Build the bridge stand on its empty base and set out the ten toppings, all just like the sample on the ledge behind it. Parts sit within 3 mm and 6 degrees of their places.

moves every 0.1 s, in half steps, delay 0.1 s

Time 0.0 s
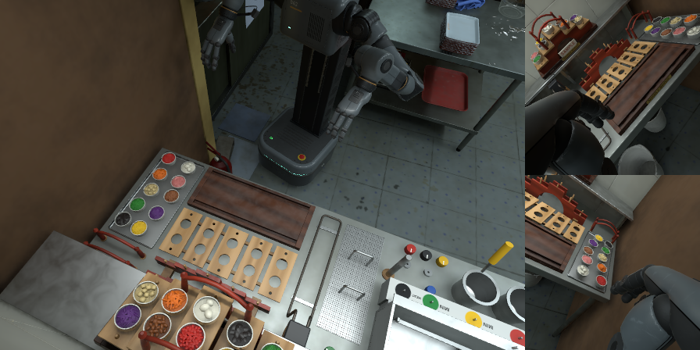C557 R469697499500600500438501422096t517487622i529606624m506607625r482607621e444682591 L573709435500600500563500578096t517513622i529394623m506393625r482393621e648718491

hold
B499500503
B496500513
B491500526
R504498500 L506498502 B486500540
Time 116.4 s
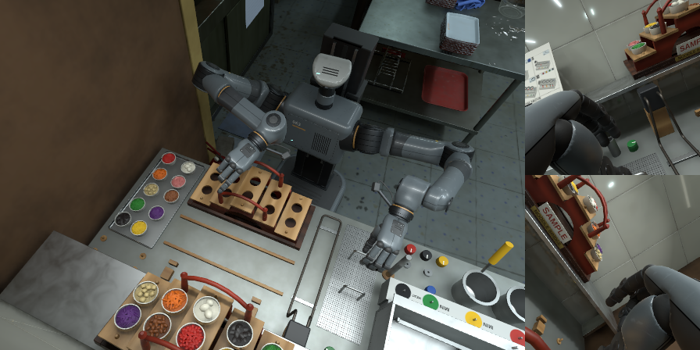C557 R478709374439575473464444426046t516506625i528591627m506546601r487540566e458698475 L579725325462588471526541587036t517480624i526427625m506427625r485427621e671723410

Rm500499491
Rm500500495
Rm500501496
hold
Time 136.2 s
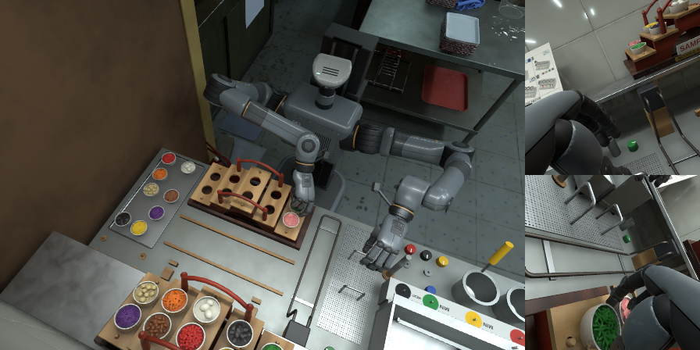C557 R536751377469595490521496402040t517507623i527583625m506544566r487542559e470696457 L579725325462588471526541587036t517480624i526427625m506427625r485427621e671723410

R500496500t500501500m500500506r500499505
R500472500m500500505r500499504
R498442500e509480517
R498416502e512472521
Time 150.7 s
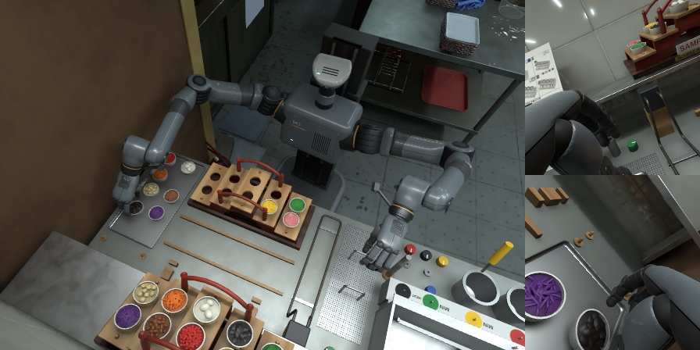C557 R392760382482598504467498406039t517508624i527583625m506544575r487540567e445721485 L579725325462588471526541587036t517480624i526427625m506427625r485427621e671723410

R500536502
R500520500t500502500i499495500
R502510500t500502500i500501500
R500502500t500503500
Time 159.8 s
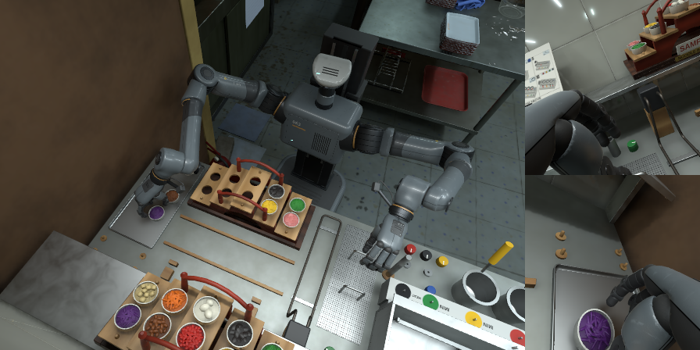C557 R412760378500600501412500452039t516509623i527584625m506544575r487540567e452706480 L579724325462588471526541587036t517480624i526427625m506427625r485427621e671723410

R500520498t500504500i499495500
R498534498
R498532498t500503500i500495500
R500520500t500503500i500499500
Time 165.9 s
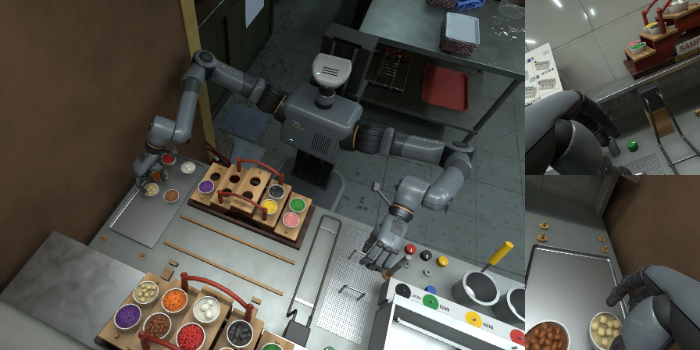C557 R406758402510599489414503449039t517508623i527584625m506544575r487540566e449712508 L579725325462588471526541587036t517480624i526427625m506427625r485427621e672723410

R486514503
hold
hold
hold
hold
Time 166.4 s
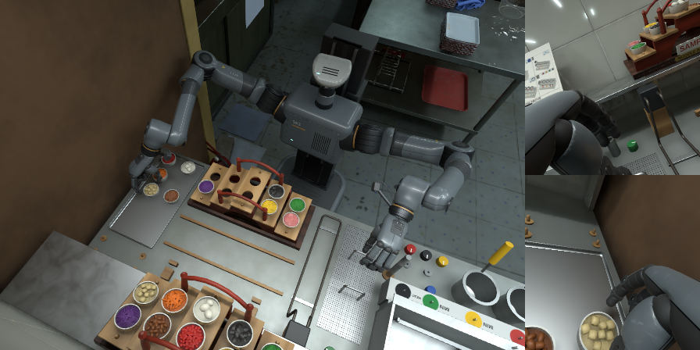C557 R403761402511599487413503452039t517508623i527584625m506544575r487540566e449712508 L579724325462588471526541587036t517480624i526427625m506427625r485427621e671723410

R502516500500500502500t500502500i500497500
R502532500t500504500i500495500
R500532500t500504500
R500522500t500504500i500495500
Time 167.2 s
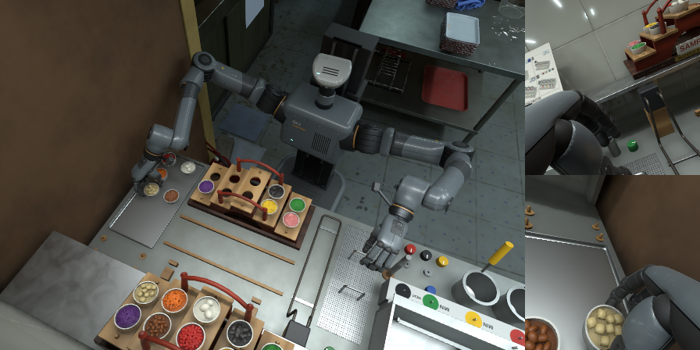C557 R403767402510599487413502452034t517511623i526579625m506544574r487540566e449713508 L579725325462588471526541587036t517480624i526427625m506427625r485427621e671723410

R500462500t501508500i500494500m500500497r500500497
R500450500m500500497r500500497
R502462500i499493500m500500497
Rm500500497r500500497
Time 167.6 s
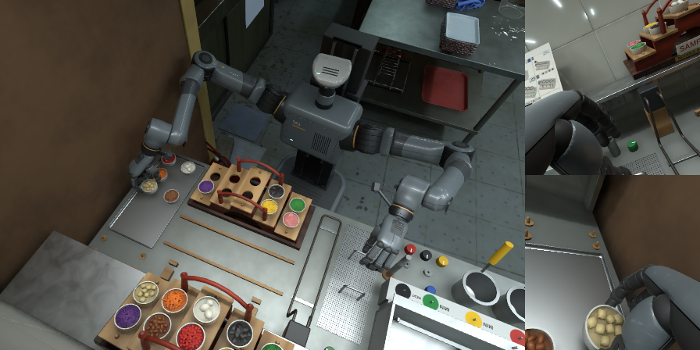C557 R403759402510599487413502452033t517512624i526579625m506544570r487540561e449712508 L579724325462588471526541587036t517480624i526427625m506427625r485427621e671723410

hold
Rm500500497r500501498
R502498500500498500500
R514494501500490500500
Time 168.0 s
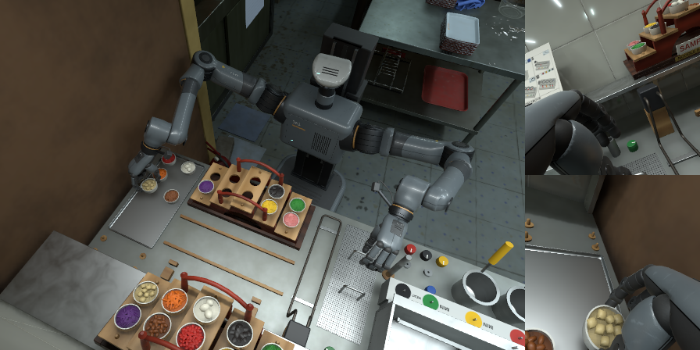C557 R403758402510599487413502451033t517512624i526578625m506544567r487541559e449712508 L579725325462588471526541587036t517480624i526427625m506427625r485427621e671723410

R528488504500482500500m500500498r500501499
R540484505500474500500
R550480506500468500500
R554480506500466500500
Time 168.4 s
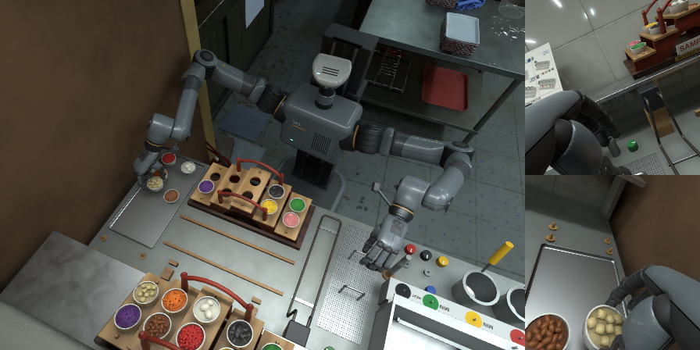C557 R410756403511599489421502439033t517512624i526578625m506544565r487542558e449713511 L579724325462588471526541587036t517480624i526427625m506427625r485427621e671723410

R554480506502466500500
R554478504502466498500
R552478504500468498500
R554478506500466498500
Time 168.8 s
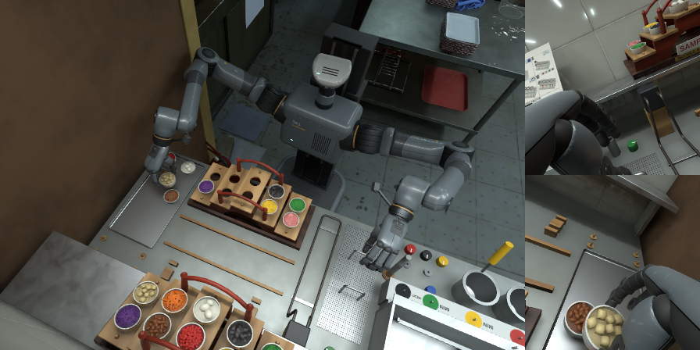C557 R422751404514599493439503421033t517512624i526578625m506544565r487542558e450714515 L579725325462588471526541587036t517480624i526427625m506427625r485427621e671723410

R554478506500466498500
R554476504500466498500
R554478504500466498500
R554478504500466498500
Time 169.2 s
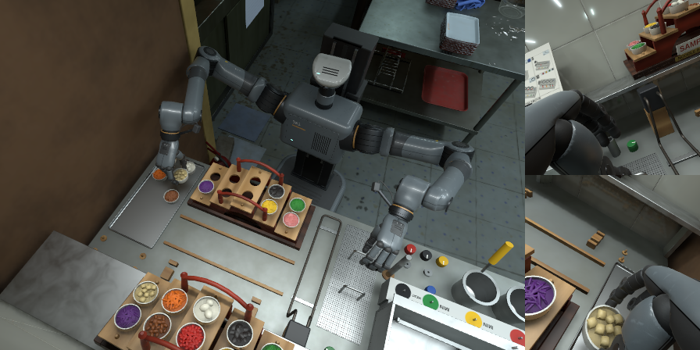C557 R434747405516599497462503408033t517512624i526578625m506544565r487542558e451714518 L579724325462588471526541587036t517480624i526427625m506427625r485427621e671723410

R552480506500466498500
R554482506500468500500
R554482504500468500500
R554484504500466498500
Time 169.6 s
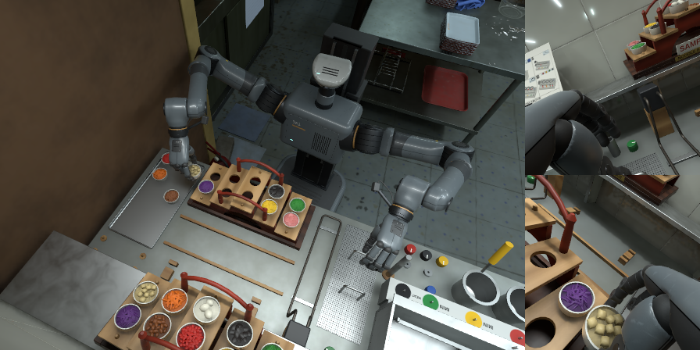C557 R445743407516599501486503401033t517512624i526578625m506544565r487542558e452714518 L579725325462588471526541587036t517480624i526427625m506427625r485427621e671723410

R552486506500466498500e504486494
R552490506500466500500
R552496504500468500500
R542512503502474500500
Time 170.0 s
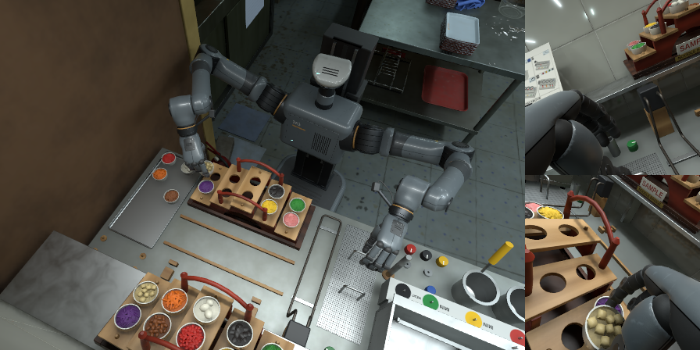C557 R457740408516599505512503401033t517512624i526578625m506544565r487542558e452711517 L579725325462588471526541587036t517480624i526427625m506427625r485427621e671723410

R528524502500482498500
R514518503500492498500
R504506502
hold
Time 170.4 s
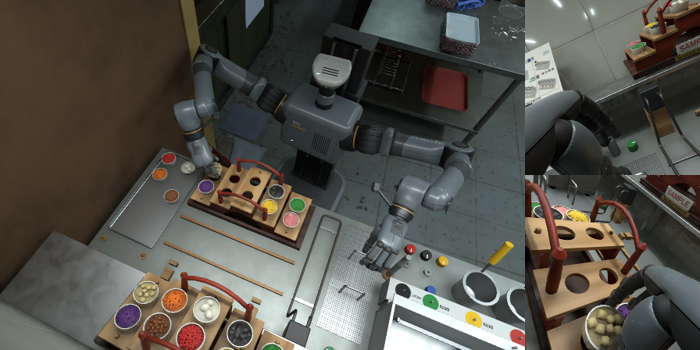C557 R462744409516599507523503403033t517512624i526578625m506544565r487542558e452711516 L579724325462588471526541587036t517480624i526427625m506427625r485427621e671723410

hold
R498514498
R498528498498500500500
R500532500
R502528502
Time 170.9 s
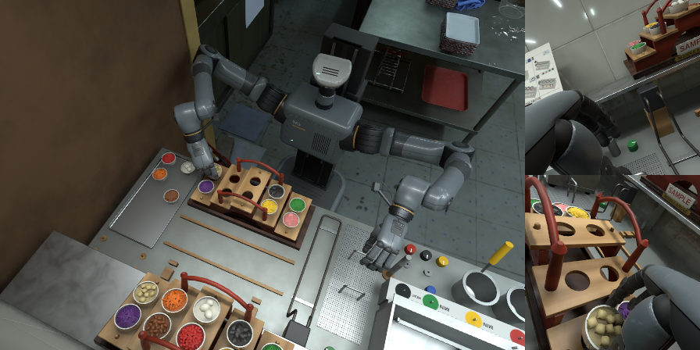C557 R462747408516599507523503403033t517512624i526578625m506544565r487542558e452712517 L579725325462588471526541587036t517480624i526427625m506427625r485427621e671723410

R500520500
R500514500
hold
hold
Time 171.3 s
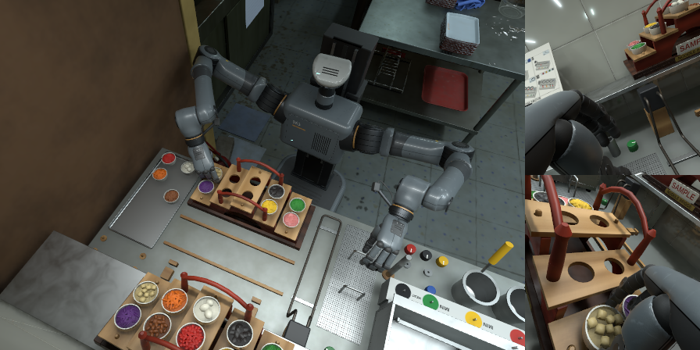C557 R462751408516599506523503403033t517512624i526578625m506544565r487542558e452713517 L579725325462588471526541587036t517480624i526427625m506427625r485427621e671723410

hold
Rt501505500i499495499
Rt501502500i500498500
Rt500499500i500501500
Rt500499500i500501500
R500502500t500498500i500502500
Rt500497500i500502500
Rt500496500i500504500
Rt500498500m500500503r500499503
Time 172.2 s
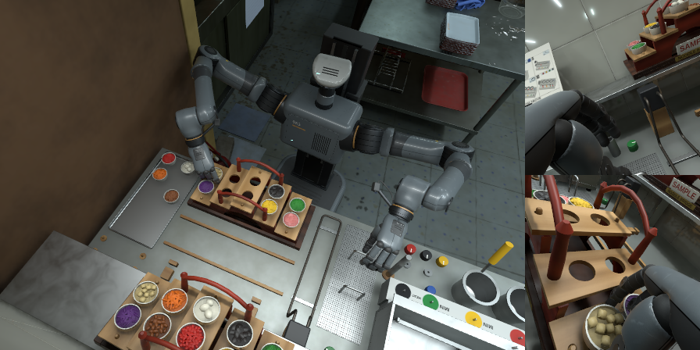C557 R462752408516599506523503403037t517509624i527581625m506544565r487542558e452713517 L579725325462588471526541587036t517480624i526427625m506427625r485427621e671723410

R500494500m500500506r500499505
R500474500m500500506r500499506
R496452500500502500500t500501500m500500506r500499505
R479454492500512500500m500500505
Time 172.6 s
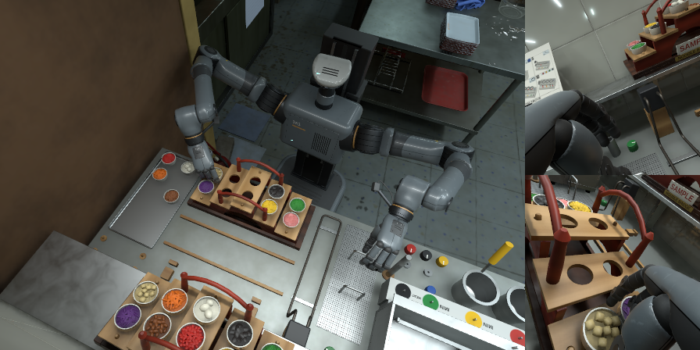C557 R462748408516599506522503403040t516508624i527584625m506544571r487541563e452713517 L579725325462588471526541587036t517480624i526427625m506427625r485427621e671723410

R457470484500522500500r500500502
R445488481500528500500
R441504481500532500500r500500501
R441514481500534502500
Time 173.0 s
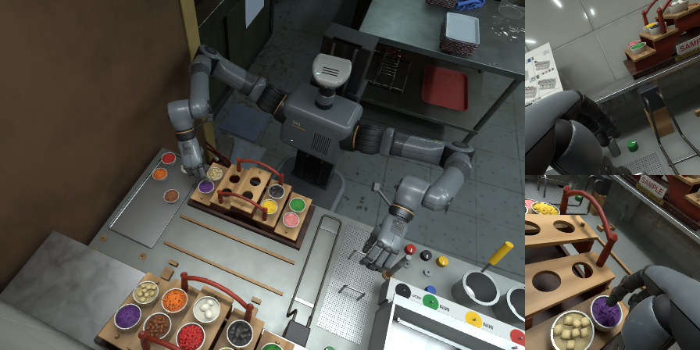C557 R453743405517598504506503400039t517509624i527584625m506544575r487540566e452711515 L579725325462588471526541587036t517480624i526427625m506427625r485427621e671723410

R441520481500532502500
R441524481500532500500
R441528481500532500500e499494490
R443530481500532502500
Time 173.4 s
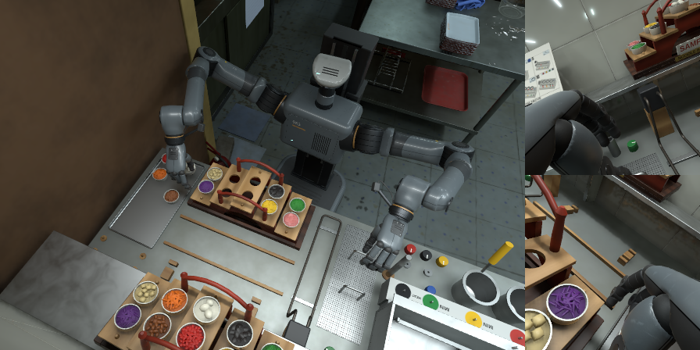C557 R440747401517598500481503402039t517509624i527584625m506544575r487540566e451712513 L579724325462588471526541587036t517480624i526427625m506427625r485427621e671723410

R443530481500532502500
R441532481500534500500
R443532481500532500500
R457536484500524502500
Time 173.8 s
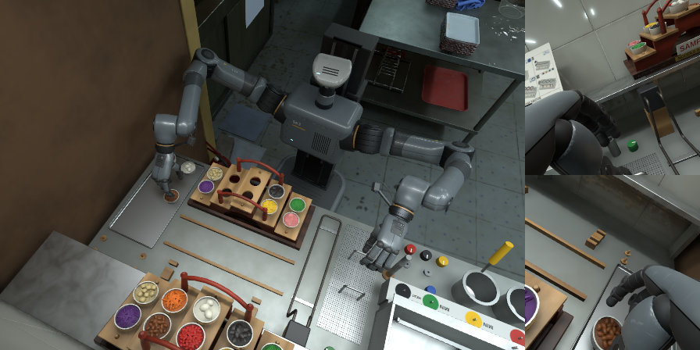C557 R427754397517599496457504410039t517509624i527584625m506544575r487540566e450711510 L579725325462588471526541587036t517480624i526427625m506427625r485427621e672723410

R473538492498516502500
R488526497
hold
hold
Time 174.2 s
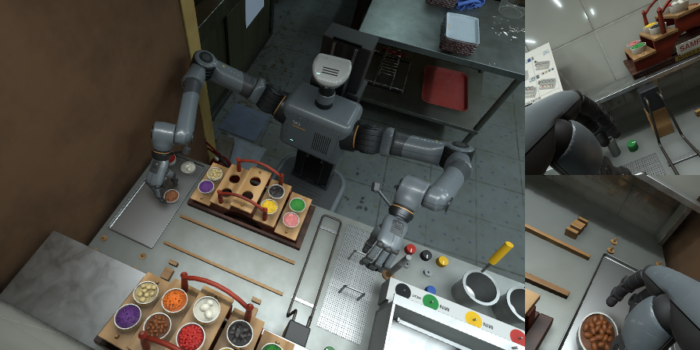C557 R422760395516599494449503414039t517509624i527584625m506544575r487540566e449711507 L579725325462588471526541587036t517480624i526427625m506427625r485427621e672723410

hold
R500520500t500501500i500498500
R500538500t500503500i499496500
R500536500502502500500
R500522500t500503500i499496500
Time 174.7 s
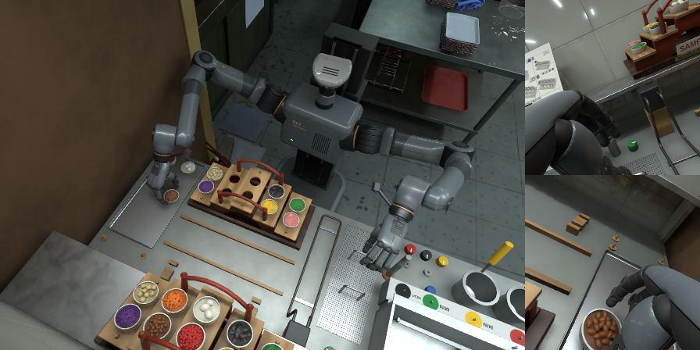C557 R422764395515599494449503414037t517509624i527582625m506544575r487540566e449712507 L579724325462588471526541587036t517480624i526427625m506427625r485427621e672723410

R502510500500500502500t500503500i499495500
Ri500500499
R500492500t501501500i500498500
R500482500t501505500i500494499m500500497r500500498
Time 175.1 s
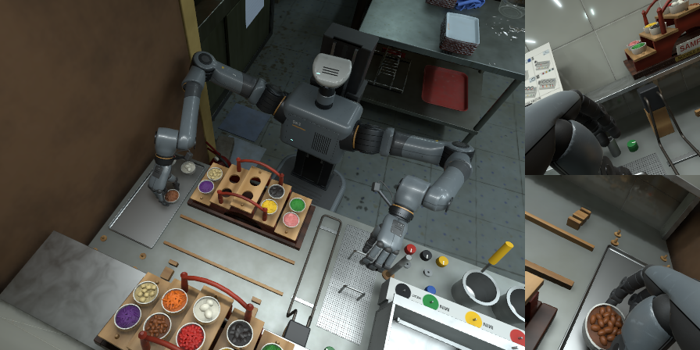C557 R422767395515599494448503414034t516512624i527580625m506544575r487540566e449713507 L579724325462588471526541587036t517480624i526427625m506427625r485427621e671723410

R500462500r500500497
R500450500t500506499i499492499m500500497e506486498
R500464500t500507499m500500497r500500497
Rm500500497r500500497
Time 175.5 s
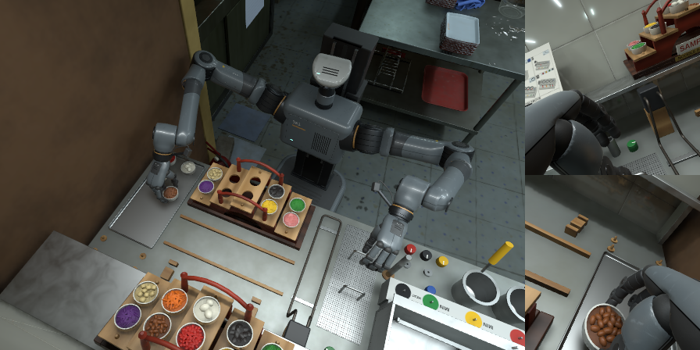C557 R422760395515599494448503414033t517512624i526578625m506544572r487540564e449711507 L579725325462588471526541587036t517480624i526427625m506427625r485427621e671723410

Rt501507500m500500497
Rm500500497r500500497
R504496500
R522478498500508500500m500500497r500501498
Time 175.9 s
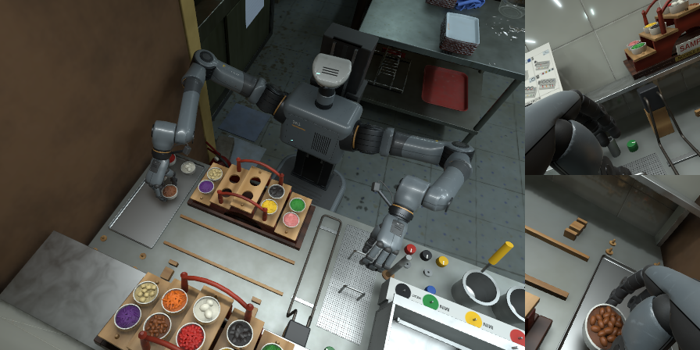C557 R422759395515599494448503414033t516512623i526578625m506544568r487540561e450711507 L579725325462588471526541587036t517480624i526427625m506427625r485427621e671723410

R545456496500516500500
R567438495500522500500
R581430495500526500500t502507500r500501499
R589428491500530500500
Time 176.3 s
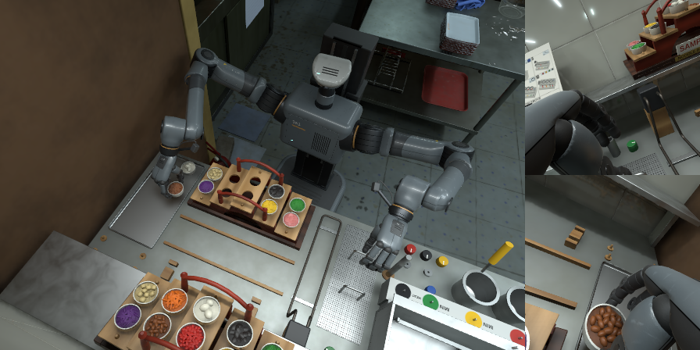C557 R431751394514599493440503420033t516512624i526578625m506544565r487541559e451709508 L579724325462588471526541587036t517480624i526427625m506427625r485427621e671723410

R591432491500530498500e518462479
R593434492500530498500e522454472
R595436492502532500500e525450466
R595438492502532500500e530446458
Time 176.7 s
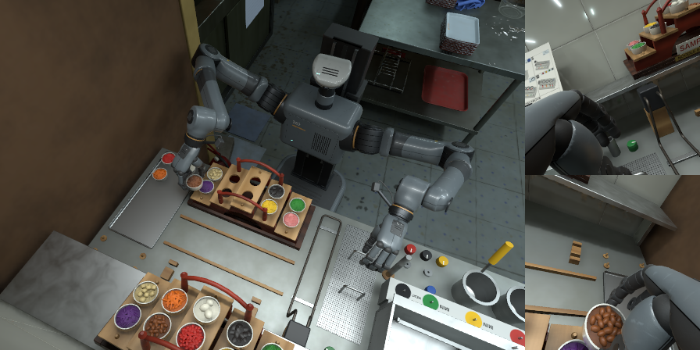C557 R450736392512599489423502436033t517512624i526578625m506544565r487542558e454702504 L579725325462588471526541587036t517480624i526427625m506427625r485427621e671723410

R593446492500530500500e536448457
R585476493500528498500e533458461
R571512494500522498500e525470466
R538544497502512500500
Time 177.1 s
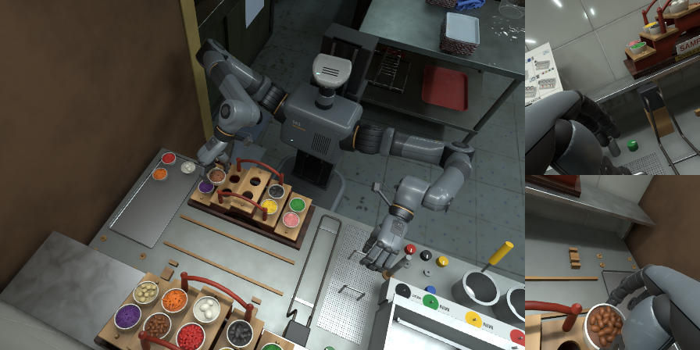C557 R472726390509599486409502458033t517512624i526578625m506544565r487542558e462690494 L579725325462588471526541587036t517480624i526427625m506427625r485427621e671723410

R510560499502504500500
R498544500
hold
hold
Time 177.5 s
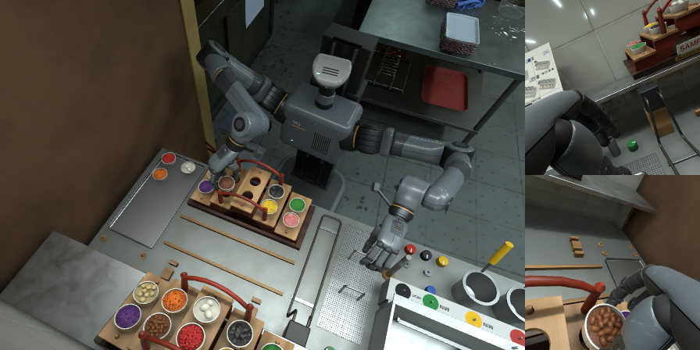C557 R475735390508599487408503461033t517512624i526578625m506544565r487542558e461690493 L579725325462588471526541587036t517480624i526427625m506427625r485427621e671723410

hold
hold
hold
R498514498498500498500
R496528496
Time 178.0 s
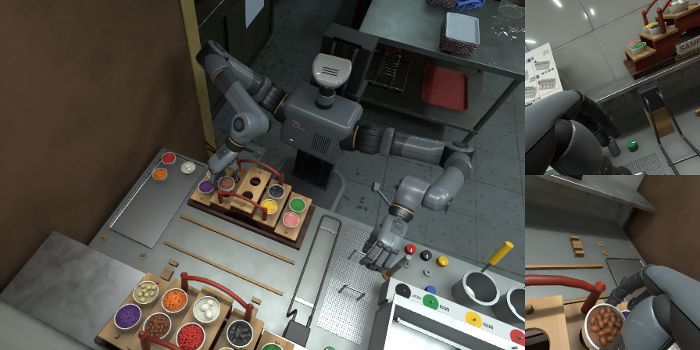C557 R475735390509599486408503461033t517512624i526578625m506544565r487542558e461691493 L579725325462588471526541587036t517480624i526427625m506427625r485427621e671723410

R494534496498500498500
R496530496
R498520498
R500512500
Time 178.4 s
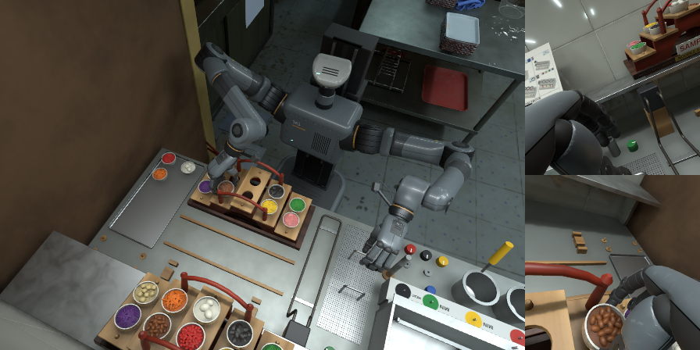C557 R474742389510598485408504461033t517512624i526578625m506544565r487542558e460692492 L579725325462588471526541587036t517480624i526427625m506427625r485427621e671723410

R500506500
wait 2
Rt500503500i500497500
Rt500501500i500499500
Rt500499500i500501500
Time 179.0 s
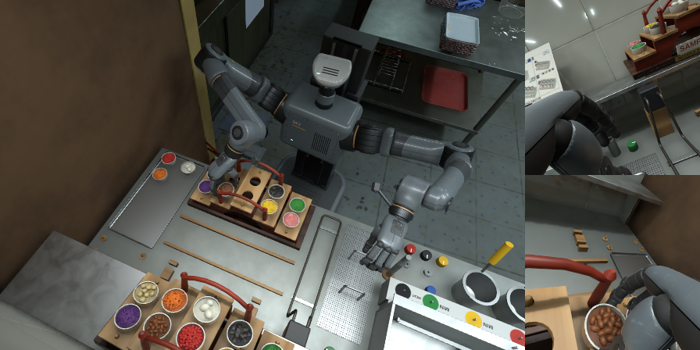C557 R474743389510598485408504461035t516511624i527579625m506544565r487542558e459693492 L579725325462588471526541587036t517480624i526427625m506427625r485427621e671723410

Rt500498500i500502500
Rt500498500i500502500
Rt500497500i500503500
Ri500503500m500500501
Rt500499500i500503500m500500505r500499504
R500484500m500500506r500499505
R500458502m500500506r500499506e512488505
R479454510500498500500m500500505r500499505
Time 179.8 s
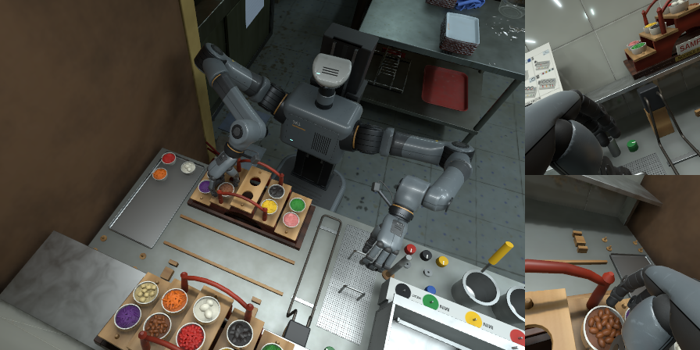C557 R474739389510598485408504461040t516508624i527584625m506544571r487541563e460692493 L579725325462588471526541587036t517480624i526427625m506427625r485427621e671723410

R444478527500494500500
R415506539500492500500m500500502r500500502
R402524544500492500500
R402532544500492500500
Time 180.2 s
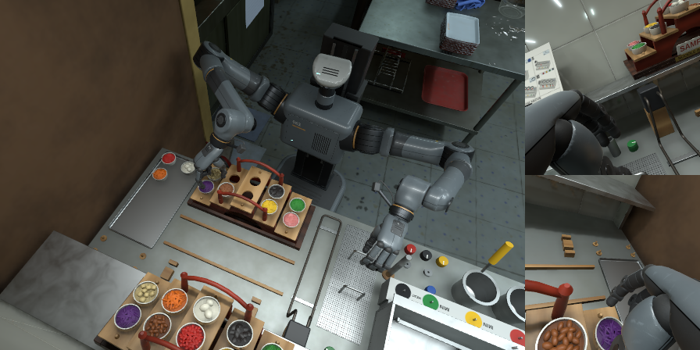C557 R461738395511598486410504457040t516508624i527584625m506544574r487540566e457697500 L579724325462588471526541587036t517480624i526427625m506427625r485427621e671723410

R406534542502492502500e485546559
R406534542502492502500
R406534544500492502500
R404536546500492500500
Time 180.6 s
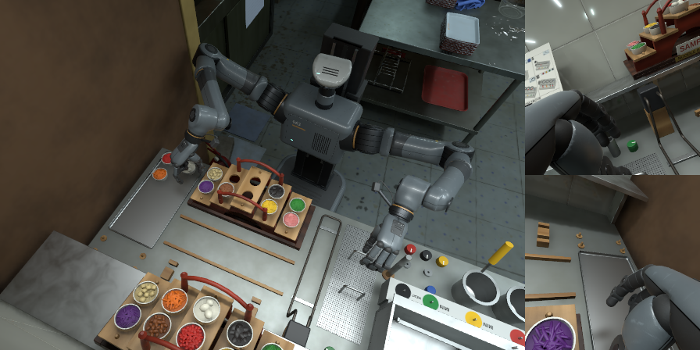C557 R440745404511599487413504451040t516508624i527584625m506544574r487540566e453708513 L579724325462588471526541587036t517480624i526427625m506427625r485427621e671723410

R404534544500492500500
R406534542500492502500
R406534542500492502500
R419536537500494502500
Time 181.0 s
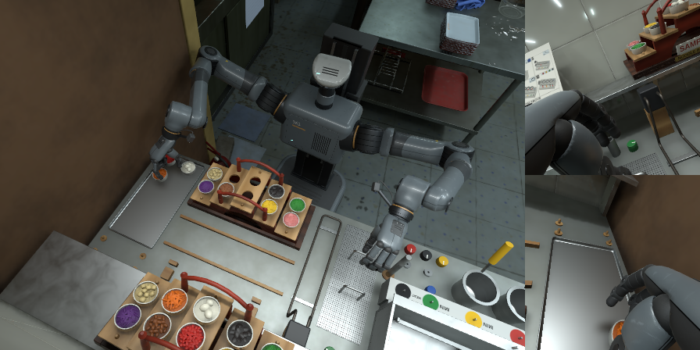C557 R419753414512599488416503445040t516508624i527584625m506544574r487540566e452717522 L579725325462588471526541587036t517480624i526427625m506427625r485427621e671723410

R442540527500496502500
R467534515
R487516507500498500500
hold
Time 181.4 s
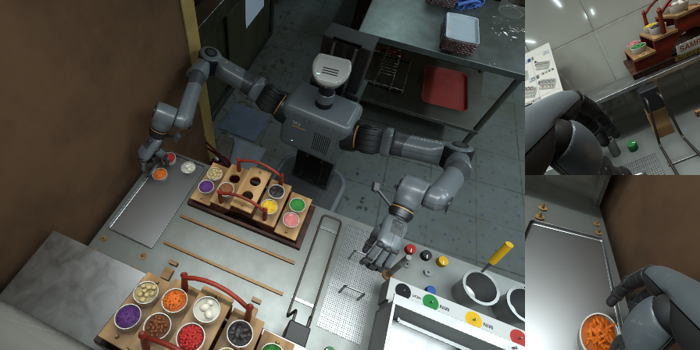C557 R408760419511599489418503443040t516508624i527584625m506544574r487540566e452720525 L579724325462588471526541587036t517480624i526427625m506427625r485427621e671723410

hold
hold
hold
R500518500i500497500
R500536500500498502500t501503500i500495500
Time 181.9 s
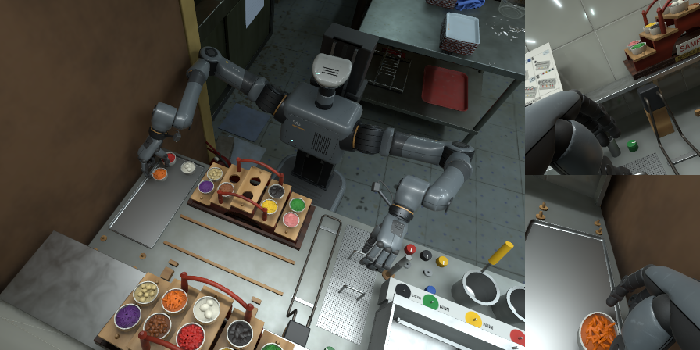C557 R408761419512599489418503442040t516508624i527584625m506544574r487540566e453721526 L579724325462588471526541587036t517480624i526427625m506427625r485427621e671723410

R500534500
R498522500i499495500
R500510500t500499500i500499500
R500502500t500503500i500496500m500500499r500500499
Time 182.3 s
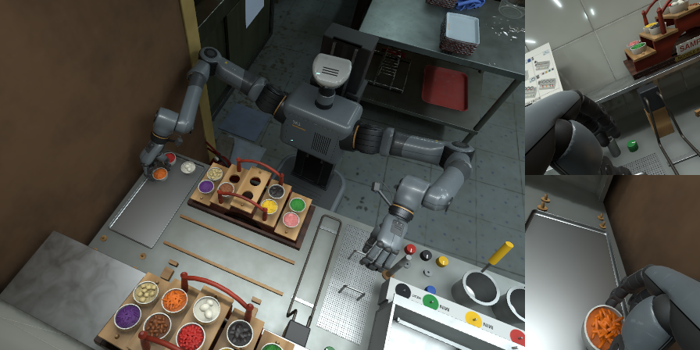C557 R408767419511599489419502442035t517510624i526579625m506544574r487540566e452721526 L579724325462588471526541587036t517480624i526427625m506427625r485427621e671723410

R500494500t500505500i499495500m500500497r500500497
R500482500
R500462500t500507500i499493499m500500497r500500497
R500450500m500500497r500500497
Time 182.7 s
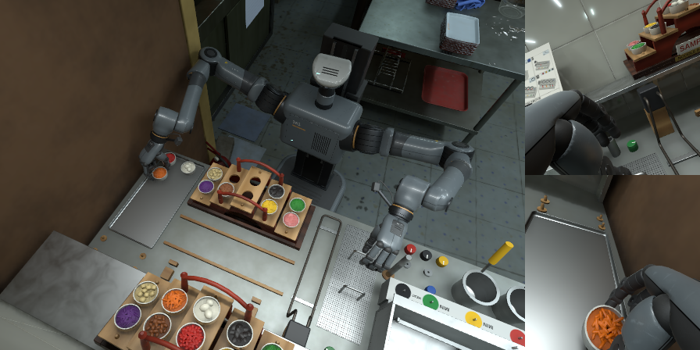C557 R408765419511599489419502442034t516510624i526578625m506544572r487540564e452721526 L579725325462588471526541587036t517480624i526427625m506427625r485427621e671723410

R500466500m500500497
R502486500t502508499m500500497r500500497
hold
Rm500500497r500501498
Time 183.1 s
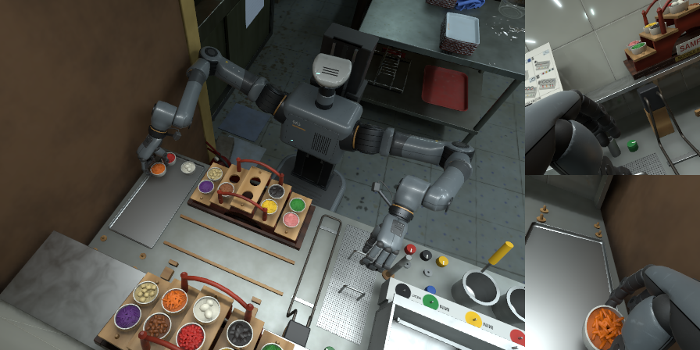C557 R408759419511599489419502442034t516511624i526577625m506544568r487540560e453720526 L579725325462588471526541587036t517480624i526427625m506427625r485427621e671723410

R502498498500498500500
R518492495500490500500
R539482489500482500500
R555474484500474500500
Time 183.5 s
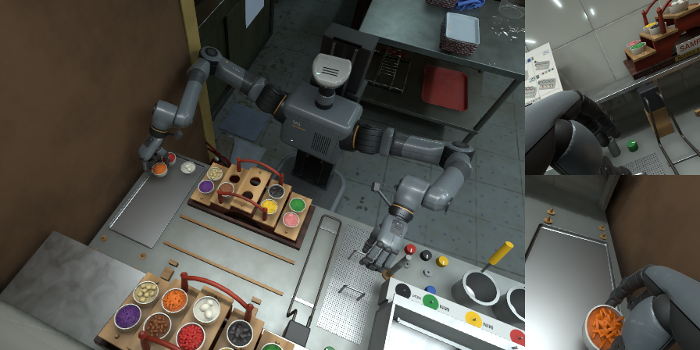C557 R411758419512599489422502438033t517511623i526578625m506544566r487541559e453720526 L579725325462588471526541587036t517480624i526427625m506427625r485427621e671723410

R566468481500468500500
R572466480500466500500
R572466480500466498500
R574468478500466498500
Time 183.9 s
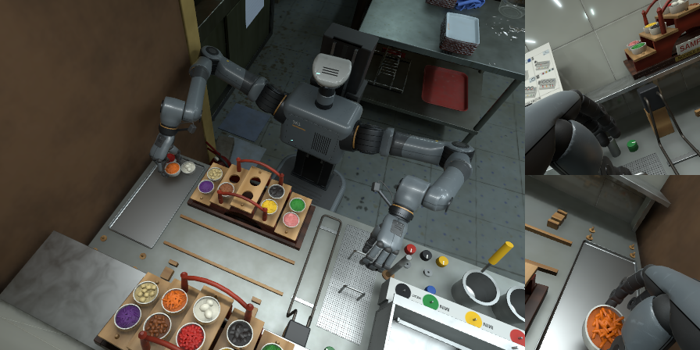C557 R425751415514599492439502421033t517511623i526578625m506544566r487541559e453720526 L579725325462588471526541587036t517480624i526427625m506427625r485427621e671723410

R572468478500468498500
R572468480500468498500
R572468480500466500500
R572470480500466500500
